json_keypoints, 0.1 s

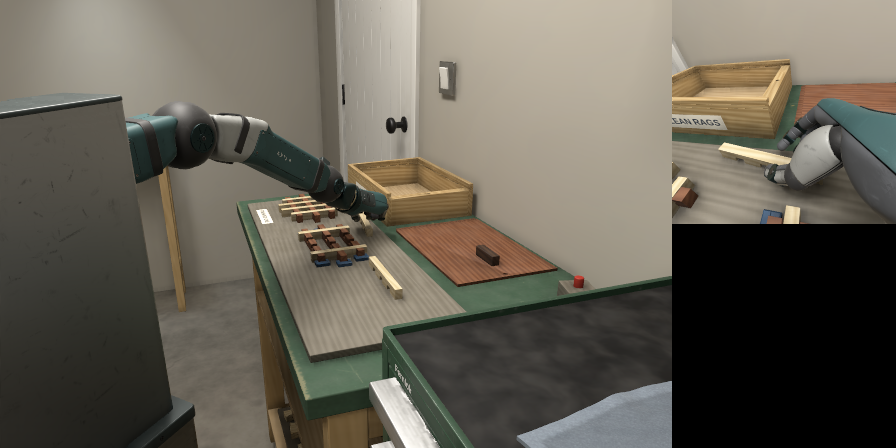R -22 -850 44, 46 -57 -68, -80 -60 -3, 13, tips 15 27 124, 15 66 125, 7 43 74. Base. Camera -582 239 465, 48 -81 -34, -87 -50 -4
{"arm": {"points": [-76.7, -781.5, 125.5, -9.0, -840.2, 44.0, -35.0, -860.0, 43.2], "thumb": [15.0, 27.1, 124.2], "index": [15.3, 66.2, 125.0], "middle": [6.6, 43.4, 74.1]}, "base": [0.0, 0.0, 0.000]}

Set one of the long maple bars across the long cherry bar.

{"arm": {"points": [-76.6, -781.6, 116.3, -8.9, -840.3, 34.8, -35.2, -860.2, 34.0], "thumb": [15.1, 26.9, 124.2], "index": [15.2, 66.3, 125.0], "middle": [6.5, 42.9, 73.6]}}
